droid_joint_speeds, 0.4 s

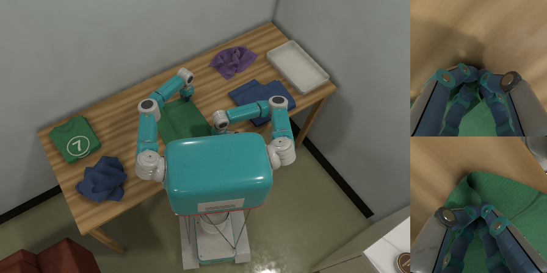R joints 67 28 -75 121 68 -94 -12, 296 -57 799, 1 0 -100, -42 91 0, 0, tips 0 -7 124, 7 0 128, 0 7 128, -8 0 126. L joints 78 18 -69 50 -104 80 -19, 587 83 795, 6 -2 -100, 42 -90 4, 1, tips 0 5 123, 9 0 123, 0 -10 121, -9 0 124. Torso joints 388. Base. Camera -500 107 2351, 47 -5 -88, -11 -99 0

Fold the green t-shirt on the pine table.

[0.00, 0.00, 0.00, 0.00, 0.00, 0.00, 0.00, 1.00, 0.000, 0.000, 0.000, 0.000, 0.000, 0.000, 0.000, 0.000, 0.000, 0.000, 0.000, 0.000, -0.01, 0.03, 0.00, 0.07, 0.00, 0.01, 0.03, 1.00, 0.000, 0.000, 0.000, 0.000, 0.000, 0.000, 0.000, 0.000, 0.000, 0.000, 0.000, 0.000, 0.000, 0.000, 0.000, 0.000]
